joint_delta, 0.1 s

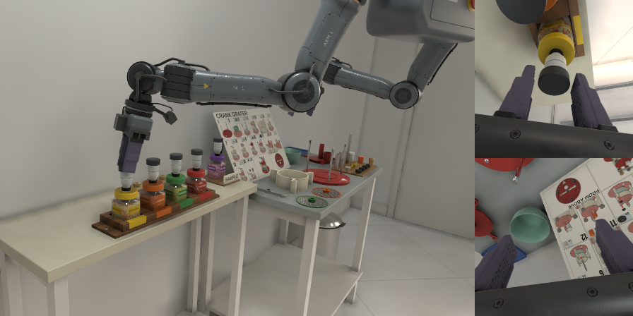R joints 17 0 -24 92 2 -93 22, 546 -85 1051, 28 0 -96, 0 100 0, 94. L joints 0 17 69 81 -20 -85 40, 205 742 975, 1 21 -98, -100 3 0, 44. Torso joints 645. Base. Camera -638 964 1220, 82 -52 -24, -52 -85 7

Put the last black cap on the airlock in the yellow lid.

L503496504516498486498500 B500500500
